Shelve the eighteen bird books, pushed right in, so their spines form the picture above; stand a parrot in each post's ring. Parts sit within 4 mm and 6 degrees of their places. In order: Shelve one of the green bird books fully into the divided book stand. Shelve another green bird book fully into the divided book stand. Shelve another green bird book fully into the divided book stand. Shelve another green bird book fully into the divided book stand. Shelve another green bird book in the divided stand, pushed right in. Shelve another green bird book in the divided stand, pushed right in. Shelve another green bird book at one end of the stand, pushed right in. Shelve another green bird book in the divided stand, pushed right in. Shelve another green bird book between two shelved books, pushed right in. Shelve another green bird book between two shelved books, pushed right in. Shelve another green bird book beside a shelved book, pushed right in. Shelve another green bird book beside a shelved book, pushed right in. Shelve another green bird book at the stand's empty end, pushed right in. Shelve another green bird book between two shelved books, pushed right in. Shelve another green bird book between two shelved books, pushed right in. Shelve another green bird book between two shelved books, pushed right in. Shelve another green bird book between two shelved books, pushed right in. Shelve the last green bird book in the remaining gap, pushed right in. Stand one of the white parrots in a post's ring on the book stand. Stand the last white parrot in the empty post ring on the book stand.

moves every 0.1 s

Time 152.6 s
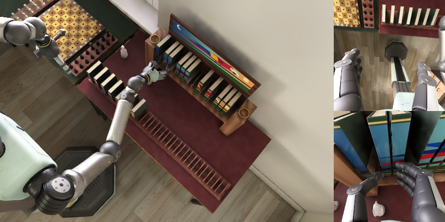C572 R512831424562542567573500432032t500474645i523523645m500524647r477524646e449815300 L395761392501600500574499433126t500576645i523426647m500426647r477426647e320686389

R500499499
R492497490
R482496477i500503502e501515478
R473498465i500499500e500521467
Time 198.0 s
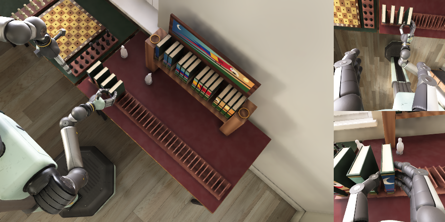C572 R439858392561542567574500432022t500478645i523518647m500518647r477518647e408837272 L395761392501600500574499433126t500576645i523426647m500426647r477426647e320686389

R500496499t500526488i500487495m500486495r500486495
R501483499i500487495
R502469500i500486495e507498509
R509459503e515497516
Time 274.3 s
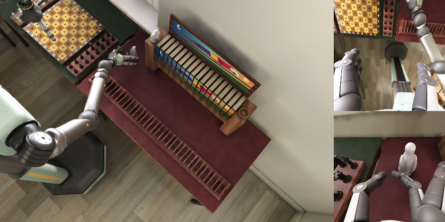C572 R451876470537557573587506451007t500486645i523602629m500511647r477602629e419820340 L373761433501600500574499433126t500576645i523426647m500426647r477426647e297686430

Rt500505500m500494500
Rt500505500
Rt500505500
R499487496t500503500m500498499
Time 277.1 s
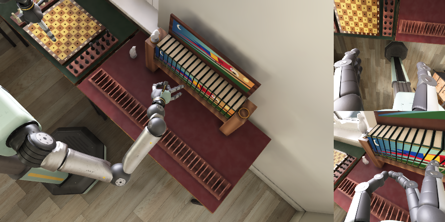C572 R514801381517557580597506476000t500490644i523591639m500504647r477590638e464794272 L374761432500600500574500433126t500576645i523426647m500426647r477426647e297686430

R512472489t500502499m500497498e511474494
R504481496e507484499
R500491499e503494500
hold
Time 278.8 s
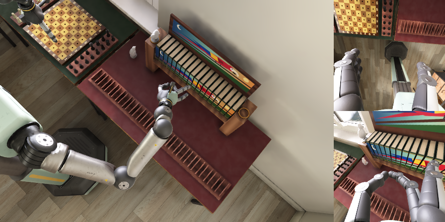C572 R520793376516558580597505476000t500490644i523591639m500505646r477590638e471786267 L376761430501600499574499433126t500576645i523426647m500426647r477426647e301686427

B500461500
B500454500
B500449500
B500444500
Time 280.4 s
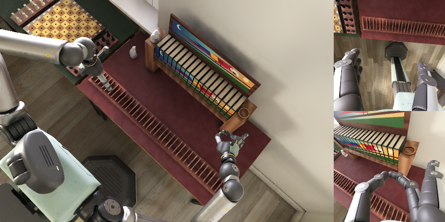C572 R584793319516557580597506476000t500490644i523591639m500505646r477590638e533786211 L440761372500600500574500433126t500576645i523426647m500426647r477426647e363686370

hold
hold
hold
hold
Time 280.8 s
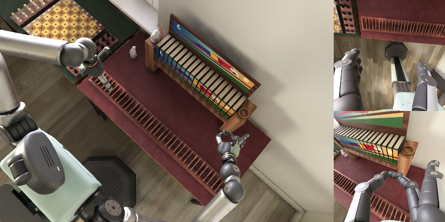C572 R584793319516558580597506476000t500490644i523591639m500505646r477590638e534786210 L440761373501600500574499433126t500576645i523426647m500426647r477426647e364686369

hold
hold
hold
hold
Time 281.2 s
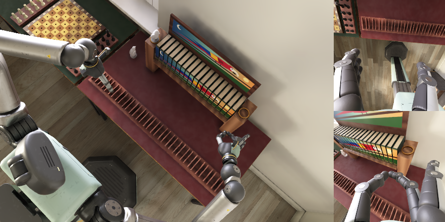C572 R585793318516557580597506476000t500490644i523591639m500505646r477590638e534786210 L440761372500600500574500433126t500576645i523426647m500426647r477426647e364686369

hold
R508498512500499500500
R519497525500498500500
R527497535500497500500
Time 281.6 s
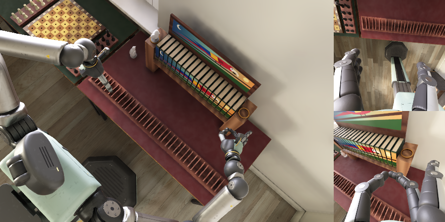C572 R589793324515557581597506478000t500490644i523591639m500505646r477590638e536784217 L440761372501600500574500433126t500576645i523426647m500426647r477426647e364686369

R530497539500497500500
R530497539500497500500
R527496535500497499500
R523497529
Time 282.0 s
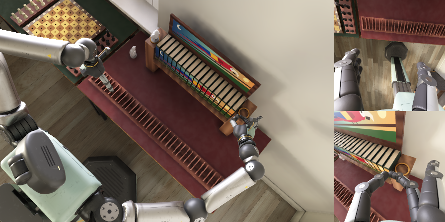C572 R603792340510557581598506483000t500490644i523591639m500505646r477590638e541774238 L440761372500600500574500433126t500576645i523426647m500426647r477426647e364686369

R519498525
R517500523
R515500520
R509501511
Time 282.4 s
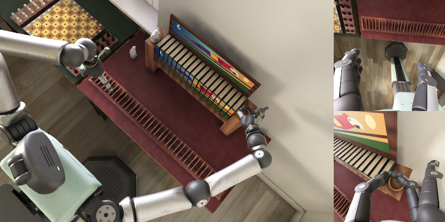C572 R610792349510557581598506484000t500490644i523591639m500505646r477590638e541761254 L440761372500600500574500433126t500576645i523426647m500426647r477426647e364686369

R502501503
hold
hold
hold
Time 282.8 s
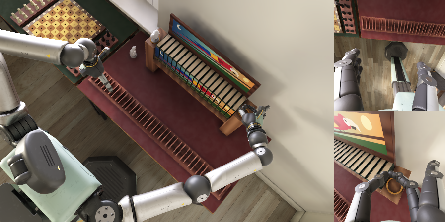C572 R612793351511557581598506483000t500490644i523591639m500505646r477590638e541758257 L440761372500600500574500433126t500576645i523426647m500426647r477426647e364686369

hold
hold
hold
R496499498
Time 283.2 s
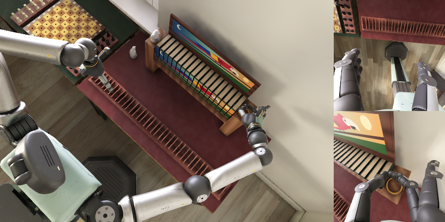C572 R613793351511557581598506483000t500490644i523591639m500505646r477590638e541758257 L440761372500600500574500433126t500576645i523426647m500426647r477426647e364686369

R495499497
hold
hold
hold
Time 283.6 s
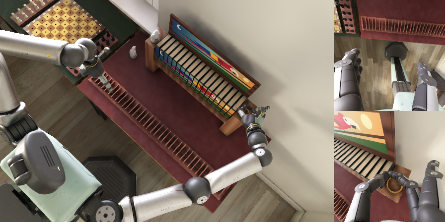C572 R612793351511557581598506483000t500490644i523591639m500505646r477590638e541760255 L440761372500600500574500433126t500576645i523426647m500426647r477426647e364686369

hold
R488498492t500498500i500506496m500500499r500502499
R479497483t500487501i500507495m500514501r500506496
R474498476t500478501m500529501r500509494
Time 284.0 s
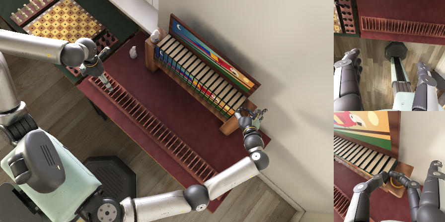C572 R607793346511558581598505483009t500484645i523595636m500511647r477594636e541768248 L440761372500600500574499433126t500576645i523426647m500426647r477426647e364686369

R467497474t500472500i500509492m500531501r500509493
R462501476500501500500t500479500i500504496r500507495
R460511491500506500500t500488499i500505496
R459520506501510500500m500503499
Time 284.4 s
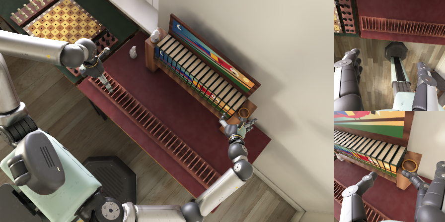C572 R591796339516558580597505476058t500462645i523602630m500537647r477602630e538784232 L440761372500600500574500433126t500576645i523426647m500426647r477426647e364686369

R458526516502513500500
R458530519502514500500
R458530520502514499500
R458530520501514499500t500501500e471542512
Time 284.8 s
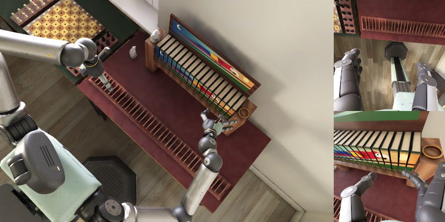C572 R573810348534556576590505456059t500460644i523603629m500537646r477602629e529800228 L440761372500600500574500433126t500576645i523426647m500426647r477426647e364686369

R458530519501514499500e460550521
R460529519501514499500e452550521
R462528518501514500500m500499500e461536512
R464526516501513500500
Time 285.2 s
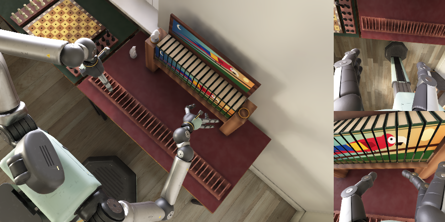C572 R557822356549554568579506439058t500461645i523603629m500537646r477603629e512820236 L440761372500600500574499433126t500576645i523426647m500426647r477426647e364686369

R466525515501512499500
R469523514501511499500
R471522514501511499500
R470523515502512499500e519480530
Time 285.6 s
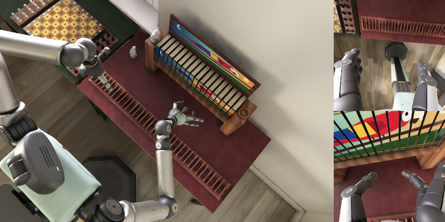C572 R543833363560553559567506426058t500461645i523603629m500537647r477603629e516816238 L440761372500600500574500433126t500576645i523426647m500426647r477426647e364686369

R469525515501512499500e510484542
R465527516501512499500e499487554
R462527517501513499500
R459530518501514499500
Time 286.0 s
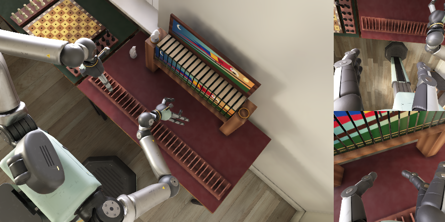C572 R529845370571551548553506415058t500461645i523603629m500537647r477603629e517809260 L440761372500600500574500433126t500576645i523426647m500426647r477426647e364686369

R459530519500515499500
R461529518500514500500
R469522514501510500500
R476520510500507500500
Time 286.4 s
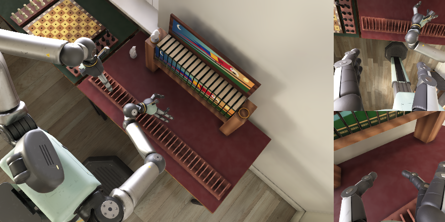C572 R515856378579550535537506407058t500461645i523603629m500537647r477603629e502806285 L440761373501600500574499433126t500576645i523426647m500426647r477426647e364686369

R481519509
R486516508 L501499497
R493508504
hold
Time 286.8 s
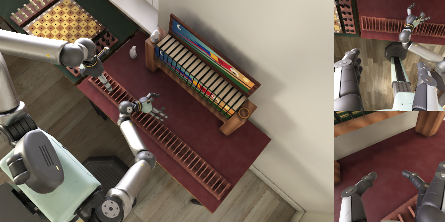C572 R510862381580550533535506407058t500461645i523603629m500537647r477603629e491811288 L440761372501600500574499433126t500576645i523426647m500426647r477426647e364686369

hold
hold
R500499498
hold
R501499498
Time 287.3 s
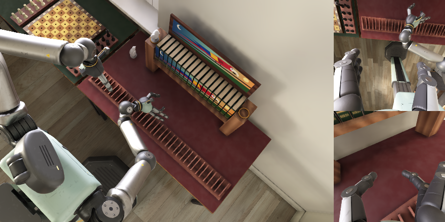C572 R510862381580550533535506407058t500461645i523603629m500537647r477603629e491811288 L440761372501600500574499433126t500576645i523426647m500426647r477426647e364686369

R503499497
hold
hold
hold
hold
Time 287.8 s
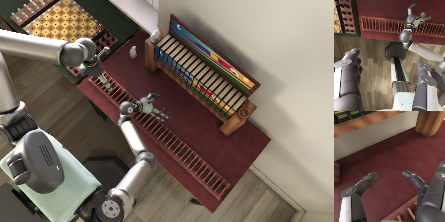C572 R511862380580550533535506407058t500461645i523603629m500537647r477603629e491811287 L440761372501600500574499433126t500576645i523426647m500426647r477426647e364686369

B500502500
B501508500
R500498499 B502516500
B503524500
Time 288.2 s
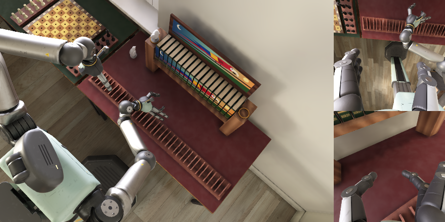C572 R509862382580551534535506407058t500461645i523603629m500537647r477603629e489811290 L438760374500600500574500433126t500576645i523426647m500426647r477426647e362686372

B505532500
B506540500
B506547499
B507552499
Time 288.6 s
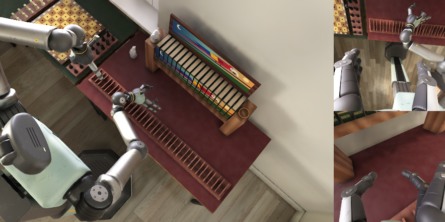C572 R498862396580551533535506407058t500461645i523603629m500537647r477603629e478811303 L427761388500600500574500433126t500576645i523426647m500426647r477426647e351686385

B508556500
B508560500
B508563500
R499499499 B509564500
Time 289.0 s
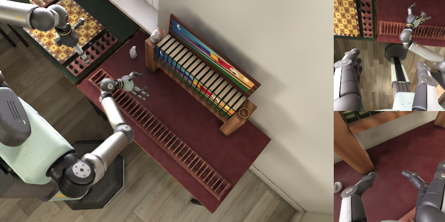C572 R481862416580550533535506407058t500461645i523603629m500537647r477603629e462811323 L410761408500600500574499433126t500576645i523426647m500426647r477426647e334686405

B509564500
B509563499
B508560499
B508557500
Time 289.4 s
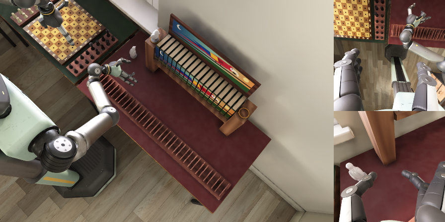C572 R463862438580550533535506407058t500461645i523603629m500537647r477603629e444811345 L392761430501600500574499433126t500576645i523426647m500426647r477426647e317686427

B507553500
B507548500
B506541500
B505535500
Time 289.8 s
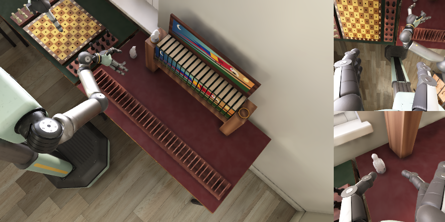C572 R449862454580550533535506407058t500461645i523603629m500537647r477603629e430811361 L378761447501600500574499433126t500576645i523426647m500426647r477426647e303686443

B503528499
B502520499
B501510500
hold
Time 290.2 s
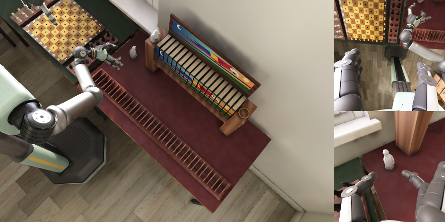C572 R443862461580550533535506406058t500461645i523603629m500537647r477603629e424811368 L372761454501600499574499433126t500576645i523426647m500426647r477426647e297685450

hold
hold
hold
hold
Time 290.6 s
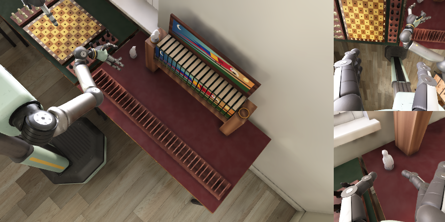C572 R444862461580550533535506406058t500461645i523603629m500537647r477603629e424811368 L373761453500600500574500433126t500576645i523426647m500426647r477426647e297686450

hold
hold
hold
hold
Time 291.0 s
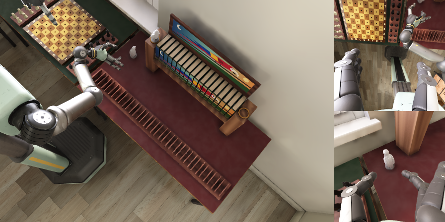C572 R444862461580550533535506406058t500461645i523603629m500537647r477603629e424811368 L373761454501600500574499433126t500576645i523426647m500426647r477426647e297686450

R509504502500499500500
R517510507500498500500
R521513507500497500500
R521513508501497500500
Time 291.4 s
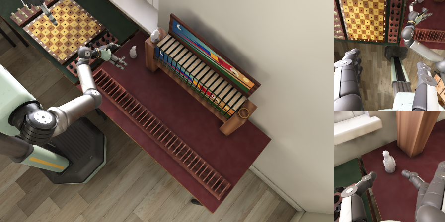C572 R450866464579550535537506407058t500461645i523603629m500537647r477603629e423814365 L373761453501600500574499433126t500576645i523426647m500426647r477426647e297686450

R521513508501497500500
R521513508501497500500
R520512508501497500500
R518512508500498500500
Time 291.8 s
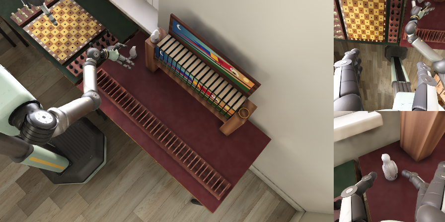C572 R459872468578550538541506409058t500461645i523603629m500537647r477603629e421816364 L373761453501600500574499433126t500576645i523426647m500426647r477426647e297686450

R518511507
R515509506
R509505503
hold
